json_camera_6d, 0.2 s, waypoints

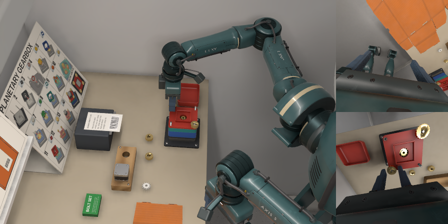R 14 -28 1654, -2 69 72, -2 72 -69, 33. L 132 260 1173, -2 69 72, -54 -61 58, 110. Base. Camera 1268, 2 -69 -72
{"right": {"position": [0.014, -0.028, 1.654], "rotation": [1.000, 0.025, 0.002, -0.017, 0.722, -0.692], "gripper": 0.033}, "left": {"position": [0.132, 0.260, 1.173], "rotation": [-0.841, 0.377, -0.387, -0.540, -0.614, 0.576], "gripper": 0.110}, "base": [0.000, 0.000, 0.000]}

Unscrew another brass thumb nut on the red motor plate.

{"right": {"position": [0.014, -0.028, 1.654], "rotation": [0.990, 0.113, -0.082, -0.138, 0.713, -0.687], "gripper": 0.040}, "left": {"position": [0.132, 0.260, 1.173], "rotation": [-0.841, 0.377, -0.387, -0.540, -0.614, 0.576], "gripper": 0.110}, "base": [0.000, 0.000, 0.000]}
